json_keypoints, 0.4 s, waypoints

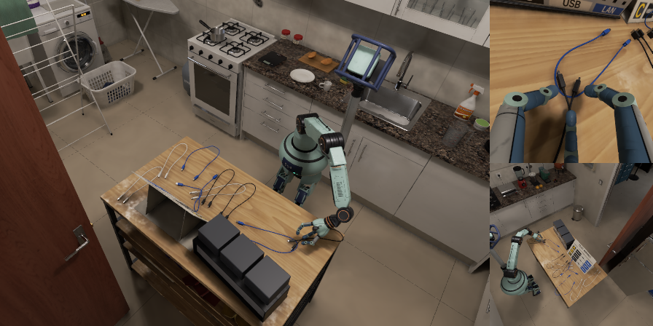R 521 346 60, 51 -48 -71, -72 -69 -5, 46, tips 0 -31 146, 27 16 147, -27 15 147. Base. Camera 1502 632 1574, -57 -40 -72, -62 78 6
{"arm": {"points": [459.6, 404.5, 145.4, 544.9, 369.3, 61.8, 497.2, 323.5, 58.6], "thumb": [0.0, -31.0, 146.4], "index": [26.7, 15.6, 146.8], "middle": [-27.4, 15.2, 147.1]}, "base": [0.0, 0.0, 0.000]}

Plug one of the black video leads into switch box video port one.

{"arm": {"points": [471.8, 414.3, 143.0, 545.4, 365.5, 55.2, 489.5, 329.6, 53.5], "thumb": [0.0, -31.8, 146.3], "index": [26.2, 16.0, 147.0], "middle": [-27.6, 15.1, 147.2]}, "base": [-0.1, -0.1, 0.000]}
